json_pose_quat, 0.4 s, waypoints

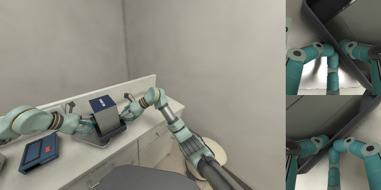R 488 191 822, -14 76 -63, 80 -29 -52, 5, tips 0 -16 146, 6 5 142, -6 5 142. L 415 335 818, 58 -36 -73, 43 -63 65, 6, tips 0 18 146, 5 -5 142, -6 -5 142. Camera 113 17 1228, 84 12 -54, 14 -99 0
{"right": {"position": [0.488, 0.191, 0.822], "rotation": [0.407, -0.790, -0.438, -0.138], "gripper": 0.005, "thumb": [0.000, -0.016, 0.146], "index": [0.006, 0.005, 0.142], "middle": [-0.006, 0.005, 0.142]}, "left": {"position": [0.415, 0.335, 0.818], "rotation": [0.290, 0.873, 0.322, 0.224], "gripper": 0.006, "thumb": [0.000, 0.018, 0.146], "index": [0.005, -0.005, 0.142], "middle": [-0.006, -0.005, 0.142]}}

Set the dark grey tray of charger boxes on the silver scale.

{"right": {"position": [0.459, 0.229, 0.814], "rotation": [0.411, -0.787, -0.439, -0.136], "gripper": 0.000, "thumb": [0.000, -0.005, 0.141], "index": [0.000, 0.000, 0.138], "middle": [0.000, 0.000, 0.138]}, "left": {"position": [0.385, 0.373, 0.812], "rotation": [0.290, 0.873, 0.321, 0.227], "gripper": 0.000, "thumb": [0.000, 0.007, 0.140], "index": [-0.002, 0.001, 0.137], "middle": [0.002, 0.002, 0.137]}}
